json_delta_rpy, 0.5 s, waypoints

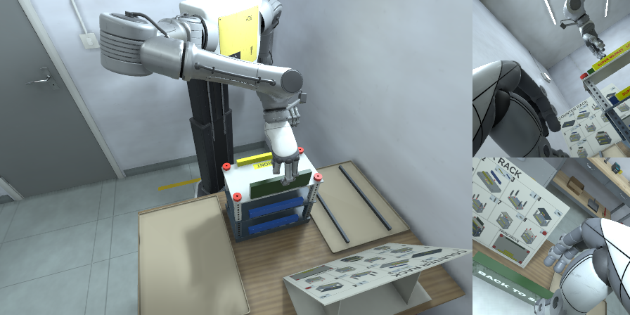R 587 -316 353, -6 2 -100, 84 -54 -7, 47, tips 13 20 134, 25 83 136, 7 83 135, -10 43 71. L 369 80 163, 75 -52 -42, -34 24 -91, 19, tips 12 -8 134, 22 -42 120, 5 -43 116, -11 -41 115. Base. Camera 825 -733 871, -50 50 -71, 72 70 -2

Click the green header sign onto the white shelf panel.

{"right": {"position": {"x": 0.1, "y": 0.8, "z": 90.0}, "rotation": {"roll": 0.2, "pitch": -0.4, "yaw": -0.4}, "grip": 0.58, "thumb": {"thumb_x": -1.5, "thumb_y": -7.0, "thumb_z": 0.0}, "index": {"index_x": 0.0, "index_y": 6.3, "index_z": 0.0}, "middle": {"middle_x": 0.0, "middle_y": 6.4, "middle_z": 0.0}, "ring": {"ring_x": -0.2, "ring_y": 0.7, "ring_z": 0.8}}, "left": {"position": {"x": -0.1, "y": 0.0, "z": 0.0}, "grip": 0.19, "thumb": {"thumb_x": -0.3, "thumb_y": 0.0, "thumb_z": -0.1}, "index": {"index_x": -0.2, "index_y": 0.8, "index_z": 0.0}, "middle": {"middle_x": 0.0, "middle_y": 0.1, "middle_z": -0.1}, "ring": {"ring_x": 0.0, "ring_y": 0.1, "ring_z": 0.0}}, "base": {"forward": 0.0, "left": 0.2, "turn_left": 0.0}}
